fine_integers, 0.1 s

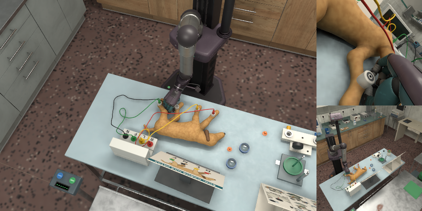R 439 152 6, 29 -5 -96, 95 13 28, 1, tips 18 35 105, 19 57 107, 6 44 71, -10 40 64, -21 39 57. Camera 1026 688 1547, -32 -35 -88, -64 77 -7
43934,15229,575,19020,21626,2316,94,1790,3451,10509,1940,5731,10713,622,4360,7124,-976,4022,6356,-2136,3925,5748

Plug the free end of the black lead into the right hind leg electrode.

43838,14714,1221,18535,21330,1498,2,1890,4251,10209,2047,5011,10365,622,4360,6824,-978,4026,6142,-2036,4025,5448
